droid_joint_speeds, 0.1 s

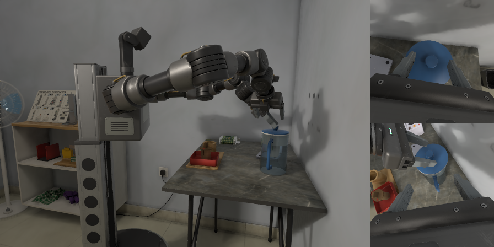R joints 109 40 -98 89 -49 15 -85, 671 -180 285, 41 57 -72, 81 -59 0, 90. L joints 91 -4 -69 53 -66 -31 -74, 739 -80 231, 61 -31 -73, -45 -89 0, 70. Torso joints 620. Base. Camera 271 -1138 412, 5 99 -16, 100 -5 0

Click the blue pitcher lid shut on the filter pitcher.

[0.00, 0.00, 0.00, -0.01, 0.00, 0.01, -0.01, 0.19, 0.18, 0.06, 0.14, 0.19, -0.35, 0.01, 0.25, 0.36, 0.000, 0.000, 0.000, 0.00]
